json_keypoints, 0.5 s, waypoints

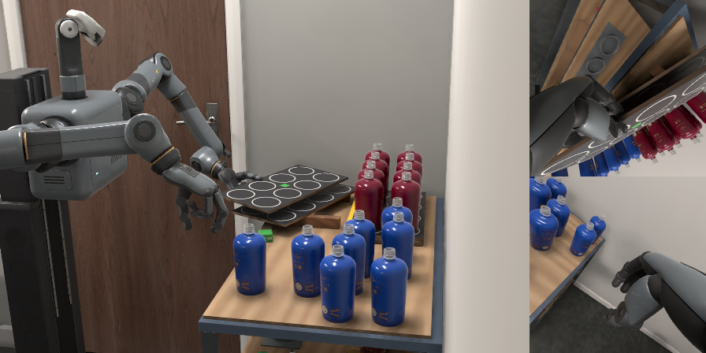R 520 -409 282, 0 0 -100, 100 0 0, 40, tips 17 18 124, 26 75 125, 6 75 124, -13 40 67. L 435 473 91, 92 -30 24, -23 8 97, 3, tips 16 -36 124, 24 -55 125, 6 -56 124, -13 -41 57. Base. Camera 959 -1729 803, -21 93 -29, 98 21 -3
{"right": {"points": [519.4, -408.3, 402.5, 489.5, -408.9, 282.4, 549.8, -408.7, 282.5], "thumb": [17.1, 18.2, 124.0], "index": [26.1, 74.8, 124.8], "middle": [5.6, 75.2, 124.3], "ring": [-13.1, 40.4, 66.9]}, "left": {"points": [324.4, 508.7, 62.5, 432.7, 473.9, 102.3, 437.9, 472.2, 80.2], "thumb": [16.0, -35.9, 124.0], "index": [24.2, -54.8, 124.8], "middle": [5.6, -55.5, 124.4], "ring": [-13.4, -41.3, 57.2]}, "base": [0.0, 0.0, 0.000]}

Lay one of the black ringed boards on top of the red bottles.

{"right": {"points": [519.0, -408.6, 402.5, 489.1, -409.2, 282.4, 549.4, -409.0, 282.5], "thumb": [17.2, 18.0, 124.0], "index": [26.2, 75.0, 124.8], "middle": [5.6, 75.6, 124.6], "ring": [-13.1, 40.2, 67.4]}, "left": {"points": [324.7, 508.3, 63.0, 432.3, 473.8, 104.6, 437.4, 472.1, 85.3], "thumb": [21.4, -72.0, 105.6], "index": [22.4, -36.5, 116.2], "middle": [5.6, -38.6, 115.3], "ring": [-13.2, -41.3, 57.1]}, "base": [0.2, 0.0, 0.000]}
